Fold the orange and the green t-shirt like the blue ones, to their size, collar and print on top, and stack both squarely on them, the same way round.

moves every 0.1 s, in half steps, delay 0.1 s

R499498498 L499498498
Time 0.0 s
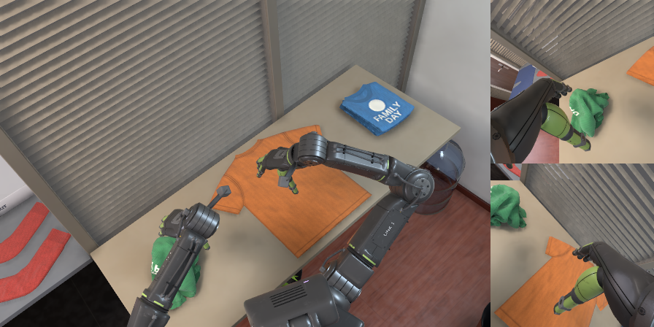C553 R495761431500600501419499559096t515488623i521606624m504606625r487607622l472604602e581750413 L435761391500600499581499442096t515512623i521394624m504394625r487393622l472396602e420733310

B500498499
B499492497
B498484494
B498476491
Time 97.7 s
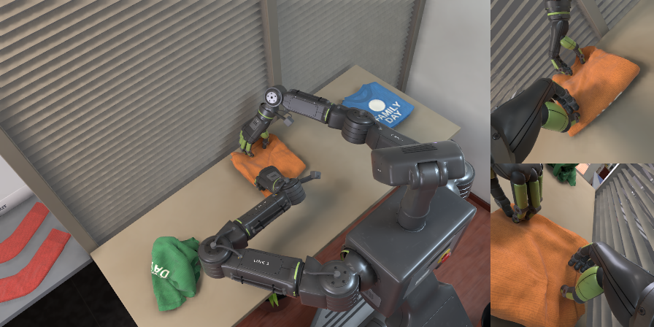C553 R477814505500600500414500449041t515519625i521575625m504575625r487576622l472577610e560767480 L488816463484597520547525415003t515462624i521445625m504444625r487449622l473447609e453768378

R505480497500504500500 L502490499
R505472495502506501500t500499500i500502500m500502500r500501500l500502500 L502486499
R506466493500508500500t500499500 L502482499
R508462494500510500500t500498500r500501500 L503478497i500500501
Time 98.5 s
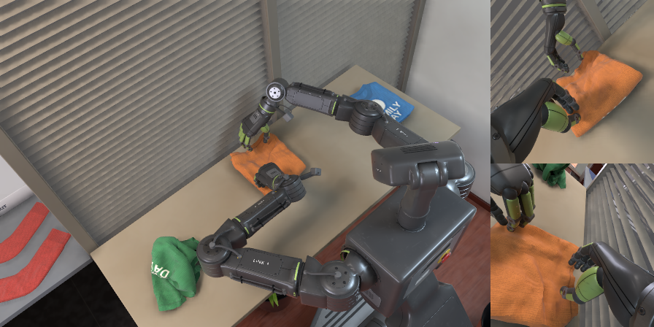C553 R478803503500600501409501458046t515516625i521577625m504577625r487578622l472580610e567763486 L488809462484597520547525415006t515464624i521444625m504443625r487448622l473446609e453765377

R510490488499532502500r500503500 L501476490t500501500i500498500r500496500l500495500
R512490487500536500500t500495500i500505500m500505500r500505500l501505500 L499478487500502500500t500503500i500497500m500498500r500496500l500494500
R510490486500536500500 L500480485498504499500t500502500m500498500
R511490484500538500500t500495500i500505500m500505500r500505500l500504500 L499482483t500503500i500497500m500497500r500496500l500496500
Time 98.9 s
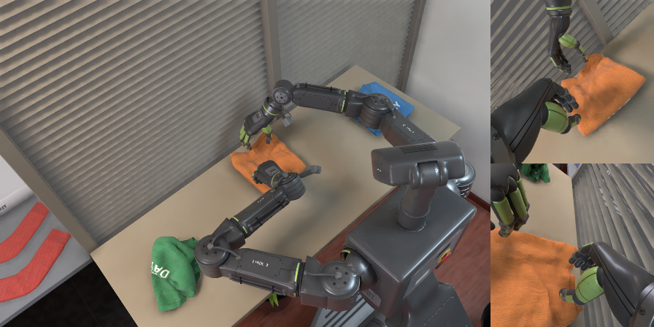C553 R480801501500600501402500479055t515512625i521582625m504582625r487583622l472585610e575762491 L488804460484597520546525415011t515466624i521440625m504440625r487440622l472438609e452762375

R511492482498538499500 L495484480498504499500
R511492484498538501500t500495500i499505500m500504500r500504500l500503499 L493484479498504499500t500504500i500497500m500496500r500496500l500497500
R513494483500538500500m500503500e515478506 L492484477498504501500t500503500
R513494483500538500500t500495500i500504500m500505500r500504500l500504498e513472504 L495486474498504501500t500504500i500496500m500497500r500497500l500497500
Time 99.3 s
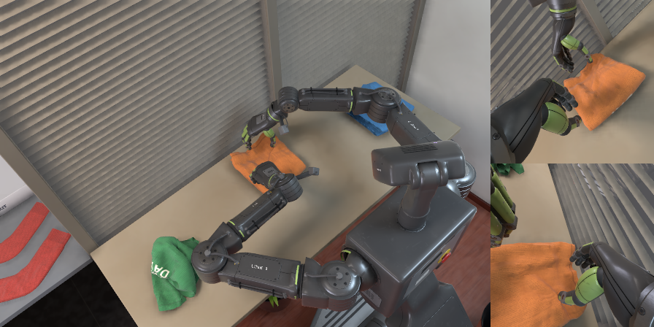C553 R482799498500600500400500507065t515507625i521587625m504587625r487588622l472589609e581760494 L487801456485597519544524413018t515469624i521437625m504437625r487436622l472434609e451760370

R511492482500538500500e504478501 L494486471498504499500m500498500e495486465
R511494484500538500500t500495500i500504500m500505500r500505500l500505498 L492486471498504499500t500503500i500496500m500497500r500497500l500496500
R511496484500536500500t500497500m500503500l500503499 L488488468498504499500
R510496486500536500500t500496500i500505500m500504500r500505500l500504499 L489488466498504499500t500503500i500497500m500496500r500497500l500496500
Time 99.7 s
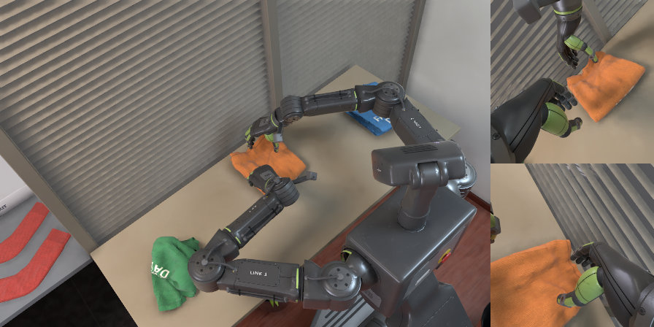C553 R484799495500600501405500531074t515502625i521591625m504592625r487591622l472593607e583755494 L485799451486597518542523412025t515473624i521433625m504434625r487433622l472431609e449758363

R510498486500538500500i500503500 L488488463498502499500t500503500
R510498488498538499500t500497500i500503500m500503500r500503500l500502499 L488488461498504499500t500504500i500497500m500497500r500496500l500497500
R507498490500538500500i500502500 L487488459496504499500m500498500r500497500
R507500491500536500500t500497500i500503500m500503500r500503500l500502499e479486488 L485490458498504499500t500504500i500497500m500497500r500496500l500497500
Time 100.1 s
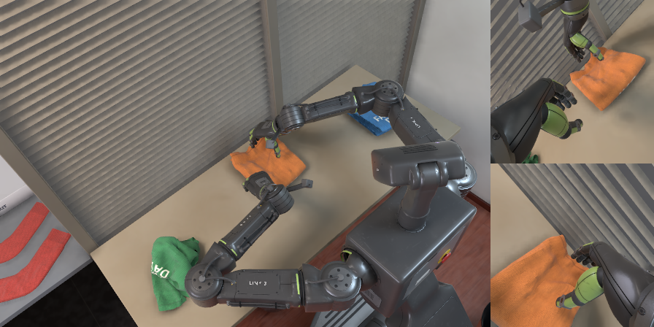C553 R485798492500600500419500559084t515497625i521596625m504596625r487597622l472598606e581752493 L482796443487598517539521410032t515477624i521430625m504429625r487429622l472427609e448757353

R509504492500536500500 L484492456498504499500r500498500
R509504492500536500500t500497500i500502500m500503500r500503500l500502499 L485492452498504501500t500504500i500496500m500497500r500497500l500496500
R507506491500536500500 L483490451498504501500i500497500
R507510491500536500500t500498500i500502500m500503500r500502500l500502499 L483492451t501503500i500497500m500497500r500497500l500497500
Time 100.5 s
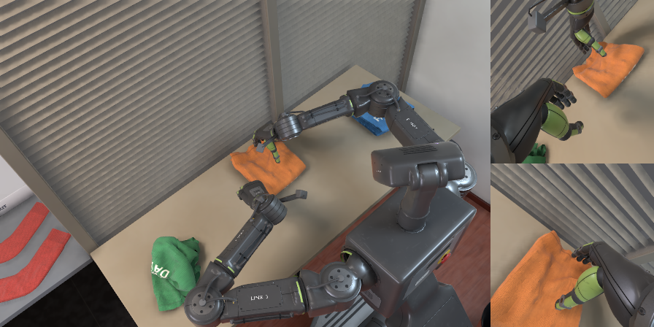C553 R487799490500600501439499579091t515493625i521600625m504599625r487600622l472600605e577750491 L478795433487598516536519409040t514481624i521426625m504426625r487425622l472423609e449758339

R506512493500536500500 L483494451498502499500i500498500
R506512493500534500500t500498500i500502500m500503500r500503500l500502499 L483494451496504499500t500503500i500497500m500497500r500497500l500498500
R506514493500534500500i500502500 L484494454i500498500l500498500
R507516496500536500500t501498499i500502499m500502500r500503499l500502499 L487496459498502499500t500502500i500498500m500498500r500498500l500498500
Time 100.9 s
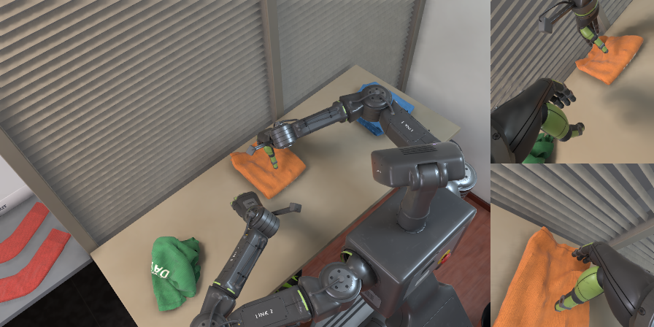C553 R487802489500600500462499592096t515491624i521602625m504603625r487603622l472602604e571751488 L473794422488598515534518408046t515484624i521423625m504423626r487422622l472420609e453758324

R507516496500536500500e472504482 L490498464498502499500
R505516495501534498500t500498500i500503499m500502500r500502500 L490498470498502499500t500501500i500499500m500498500r500499500l500498500
R505514497501530498500 L491498474i500499500m500499500l500499500
R505514497500524500500 L495498480
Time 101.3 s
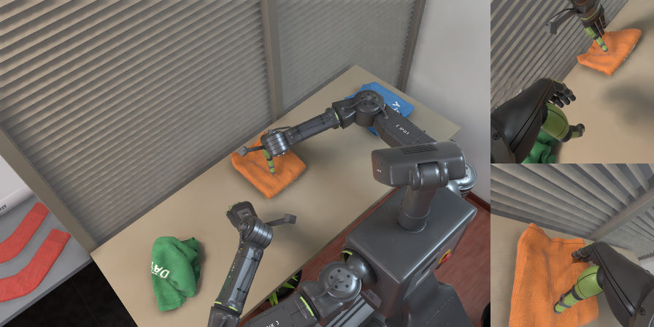C553 R488806488500600501488499599096t515489623i521601626m504605625r487606621l472604603e565753484 L470793414489598514533517407050t515486624i521421625m504421626r487420622l472418609e458759313

R502508499500516500500t500499500i500503499m500501500 L498496487499502502500
R502502499500508500500 L500498492
R504500499500504500500 L501498496
hold
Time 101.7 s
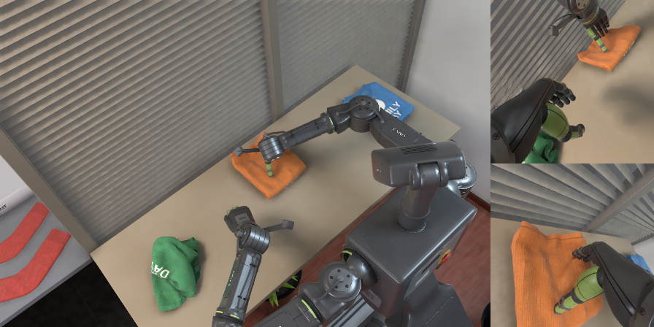C553 R488808487500600500501500600096t515488623i521605624m504606626r487607622l472604603e562755482 L469793411489598514532517407051t515486624i521420625m504420626r487420622l472418609e461759309

hold
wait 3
R500496500 L504496501
hold
L504498501
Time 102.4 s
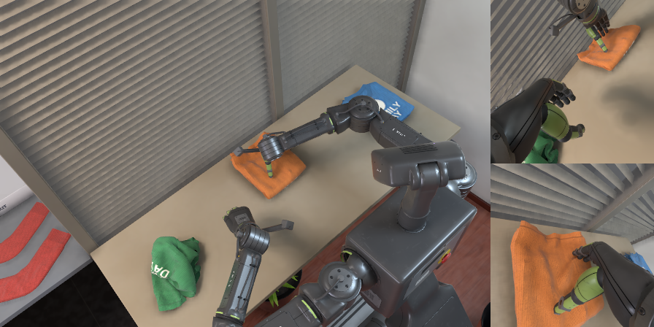C553 R488808487500600500502500600096t515488623i521606624m504606626r487607622l472604603e562755482 L469793411489598513532516407051t515486624i521420625m504420626r487420622l472418609e461759309

hold
R504498501
hold
R504502501
R502506501
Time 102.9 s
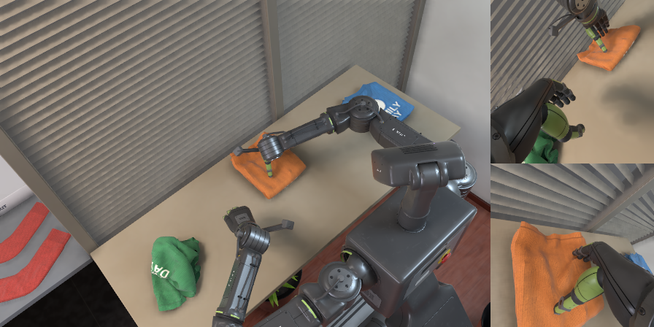C553 R488808487500600500502500600096t515488623i521606624m504606626r487607622l472604603e562755482 L469793411489598513532516407051t515486624i521420625m504420626r487420622l472418609e461759309

R502508499
R502506499
R504506499
R504508499
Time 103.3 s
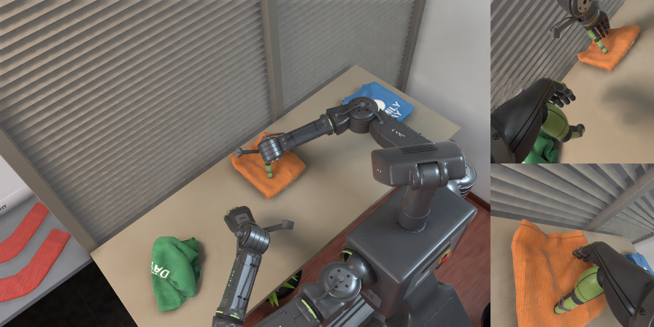C553 R488810487500600500502500600096t515488623i521606624m504606626r487607622l472604603e561756482 L469793411489598513531516407051t515486624i521420625m504420626r487420622l472418609e461759309

R504508501
R502508501
R502506501
R502506499
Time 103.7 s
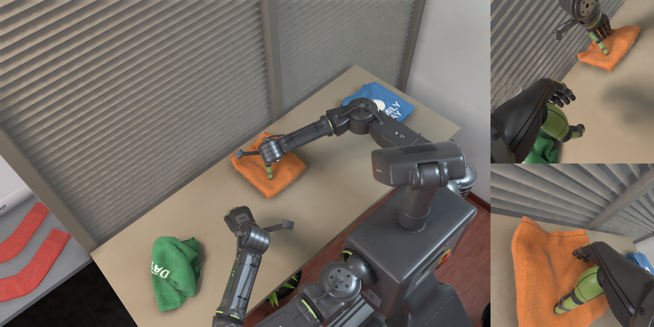C553 R488812488500600500502500600096t515488623i521606624m504606626r487607622l472604603e561757482 L469793411489598513532516407051t515486624i521420625m504420626r487420622l472418609e461759309

R502506499
R502508499
R502508501
R504508501
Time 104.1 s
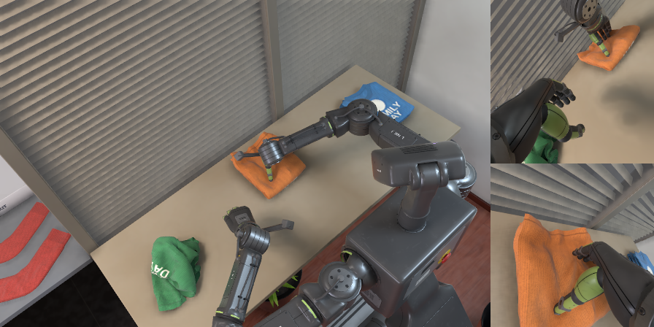C553 R488814487500600500502500600096t515488623i521606624m504606625r487607622l472604603e561758482 L469793411489598513532516407051t515486624i521420625m504420626r487420622l472418609e461759309

R504508501
R502498501m501500500
hold
hold
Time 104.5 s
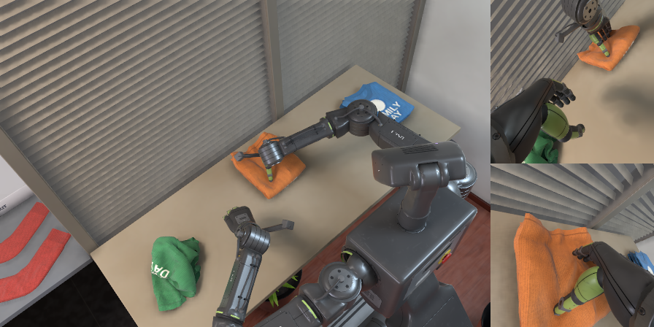C553 R488814488500600501502499600096t515487623i521606624m504606625r487607622l472604603e561759482 L469793411489598514532517407051t515486624i521420625m504420626r487420622l472418609e461759309

hold
Rt501502501
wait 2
R507498496
R512500489499498502500
R518500480499496502500
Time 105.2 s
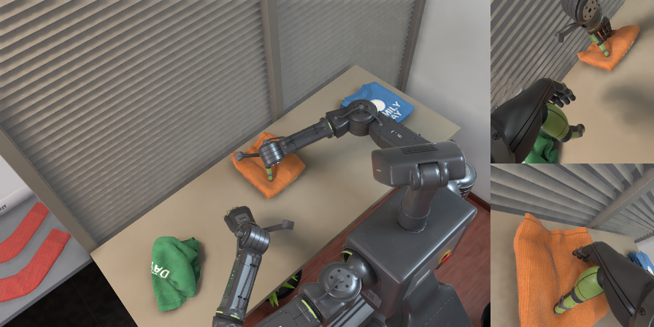C553 R488814487500600501502499600096t516488623i521606624m504607625r487607622l472604603e561759482 L469793411489598513532516407051t515486624i521420625m504420626r487420622l472418609e461759309

R527498472498494499500t499500500
R529498471498490499500
R526500474499488502500
R522500475499486502500
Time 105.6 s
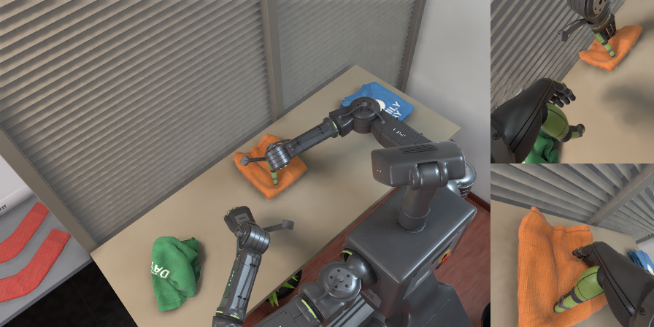C553 R492814483500600500498500600096t516489623i521606624m505607625r487607622l472604603e565759484 L469793411489598513532516407051t515486624i521420625m504420626r487420622l472418609e461759309

R519498478498484499500t499499500
R518498480498484499500m499498500
R517498484500484500500m499497500
R515500485500484500500
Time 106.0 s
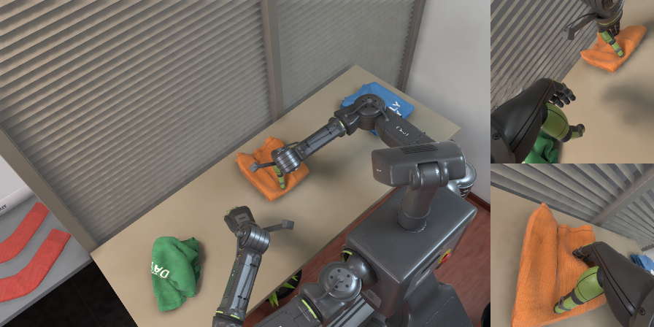C553 R496815478499600500486500599096t515488623i521606624m504608625r487607622l472604603e568759487 L469793411489598514532516407051t515486624i521420625m504420626r487420622l472418609e461759309

R512500487500484500500
R512498489498484499500m500498501
R509498492498484499500
R505500495500488500500m501497501
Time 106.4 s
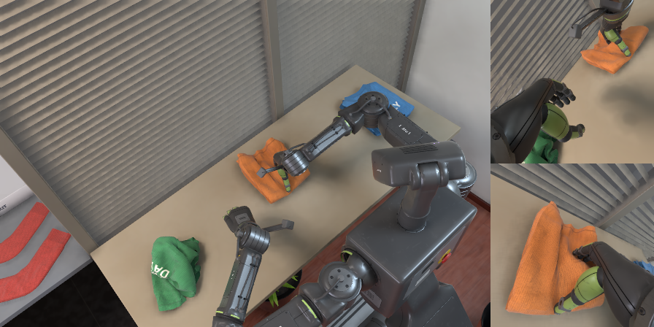C553 R498815475500600500474500596096t515488623i521606624m503607625r487607622l472604603e571758489 L469793411489598513532516407051t515486624i521420625m504420626r487420622l472418609e461759309

R503500497500492500500
hold
hold
hold
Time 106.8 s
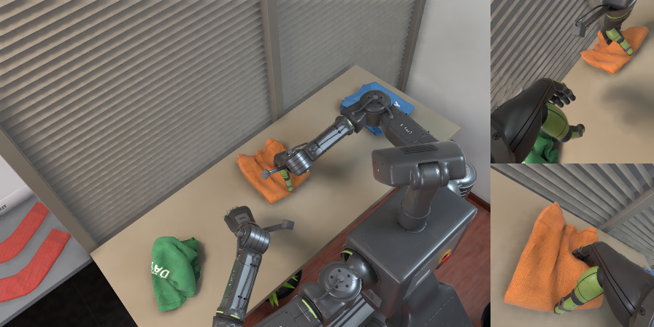C553 R499815474500600500468500595096t515488623i521606624m504606625r487607622l472604603e572758490 L469793411489598513532516407051t515486624i521420625m504420626r487420622l472418609e461759309

hold
hold
hold
hold
hold
hold
hold
hold
Rm501498500
hold
hold
Rm501498501
hold
hold
hold
hold
hold
Rm501498500
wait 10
R502494501499498502500
R502488501499496502500t500501501i500498501m501497501r500499500
R504478499498494499500
R504468499498492499500t501500500i501500500m500499500r500496500l500498501
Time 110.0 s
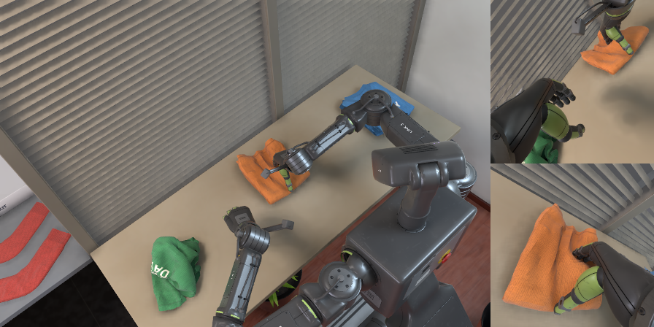C553 R499814474499600500466500594096t515488623i521606624m505605625r487606622l472604603e573758490 L469793411489598513532516407051t515486624i521420625m504420626r487420622l472418609e461759309

R502458501500490500500t500508502i500496501m499497499r500492500l500494503
R502454501500488500500t500504501r500497500l500498501
R504460499500486500500t500507502i499496501m499500500r500496500l500497502
R504470499499484502500t500501500i500498500m500498500r501500500l500501500
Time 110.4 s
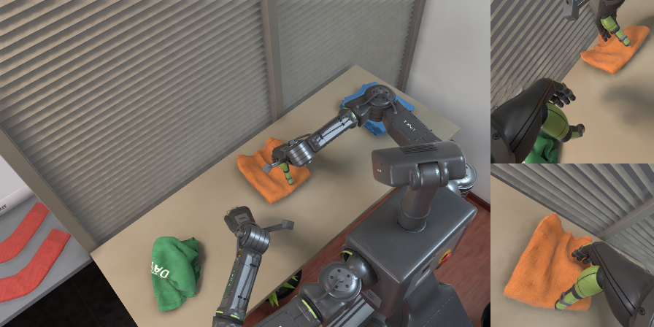C553 R499805474500600500458500591093t515493624i521601626m504601625r487600622l472600605e575754491 L469793411489598513532516407051t515486624i521420625m504420626r487420622l472418609e461759309

R505480497499476502500t500502500i500498500
R505488497500468500500t500500499m500497500r500499500l501499500e526490512
R507492496500464500500t500503500i500497500r500499500
R508492494499464502500t500501500i500498500m500497500r500498500l500499501
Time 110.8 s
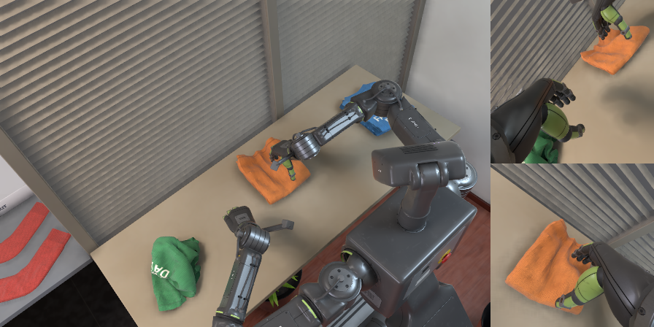C553 R499801474500600499441500581087t515496625i521598626m504599625r488599622l473597606e580752493 L469793411489598513532516407051t515486624i521420625m504420626r487420622l472418609e461759309

R508492494499464502500t500503500m500498500
R508494494500464500500t500501500i500499500m500497500r500497500l499501500
R510494493500464500500t500504500i500498500m500499500
R510494493499464502500t500501500i500497500m500497500r500497500l500498501
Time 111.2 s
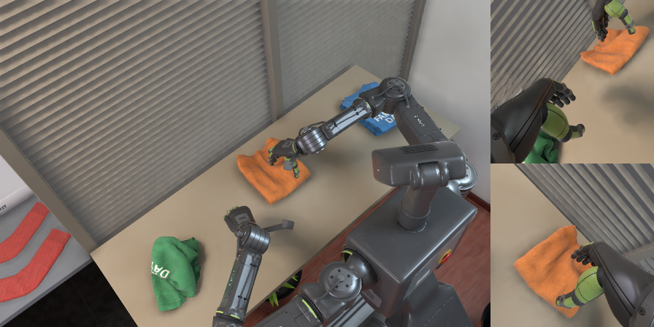C553 R500800472500600500421500562082t515499625i521596626m504596625r488596622l472597606e586752495 L469793411489598513531516407051t515486624i521420625m504420626r487420622l472418609e461759309

R510494493499466502500t500504500i500499500m500498500
R511494491500466500500t500501500i500498500m500497500r500498500l500498501e523500507
R511494491500464500500t500504500m500499500e527498508
R511494491499464502500t500501500i500497500m500497500r500497500l500498501
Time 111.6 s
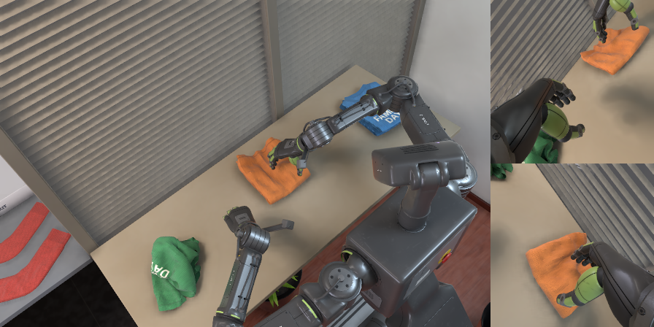C553 R502799470500600500408500539076t515502625i521593626m504593625r488594622l472595607e592753497 L469793411489598513531516407051t515486624i521420625m504420626r487420622l472418609e461759309

R511496491499464502500t500504500i500499500m500498500
R513496491500464500500t500501500i500497500m500497500r500497500l500498501
R513496491500464500500t500504500i500498500m500499500
R510496493499464502500t500501500i500497500m500497500r500497500l500497501
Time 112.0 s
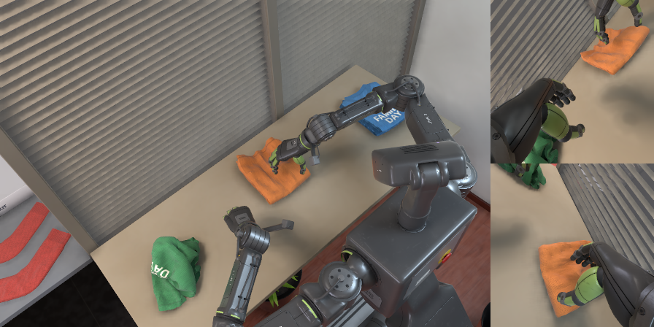C553 R504799468500600500401500516071t515505625i521591626m504591625r488591622l472593608e597754499 L469793411489598513532516407051t515486624i521420625m504420626r487420622l472418609e461759309

R510496493499464502500t500504500i500499500m500498500
R510496493500464500500t500501500i500497500m500496500r500497500l500498501
R510496493500464500500t500504500i500498500m500499500
R508498494500464500500t500501500i500497500m500497500r500498500l500498500
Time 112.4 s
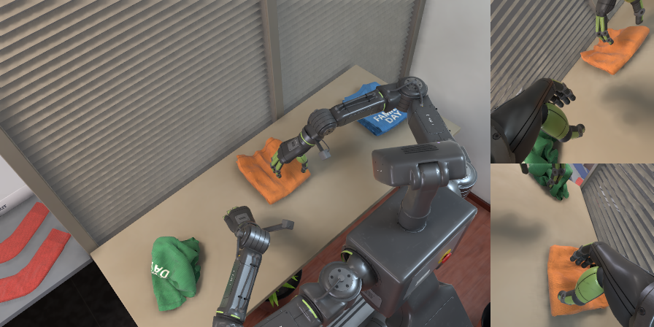C553 R506798467500600500401499485064t515508625i521587626m504587625r488587622l472590609e600756499 L469793411489598513532516407051t515486624i521420625m504420626r487420622l472418609e461759309

R508498494500464500500t500504500m500498500
R508496494499464502500t500501500i500497500m500496500r500497500l500498500e496504499
R505498495499464502500t500504500m500499500l500500499
R504498499500464500500t499500500i500497500m500498500r500497500l500502499
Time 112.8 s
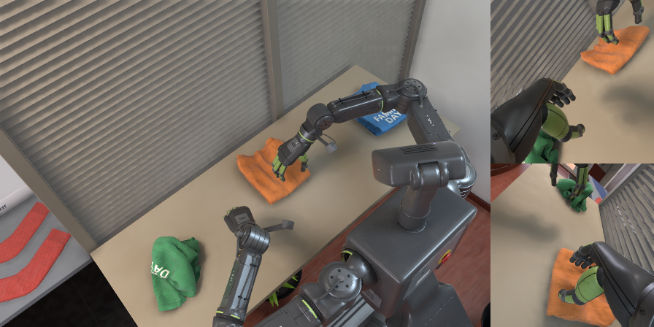C553 R507798465499600499409499459058t516511625i521584626m504584625r488585622l473583611e600758499 L469793411489598513532516407051t515486624i521420625m504420626r487420622l472418609e461759309

R504498499502466501500t500503500i500499500l499502498
R502498499502466501500t500500499i500498500m500498500l499504498
R502500499502466499500t500503500m500499500l499501498
R502500499504466499500t500499500i501500500r499499500l500499499
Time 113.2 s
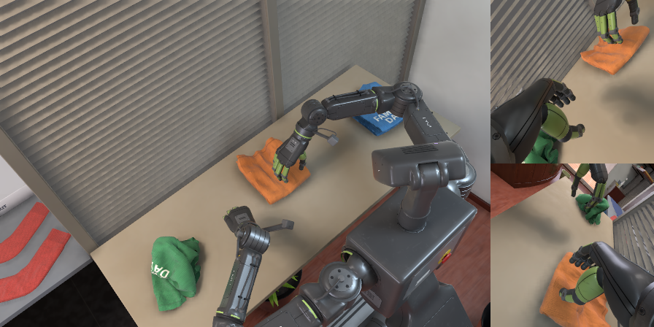C553 R507798465500600500423500437054t515513624i521582626m504583625r488583622l473585609e597761499 L469793411489598513532516407051t515486624i521420625m504420626r487420622l472418609e461760309

R502498499506466502500t500499500i500499500m500498500
R502498499504466501500t500500499m499500500r500498500
R502500499504468499500t500505500i500497500m500499500
R502502499504468499500t499500500i500500499l500499500
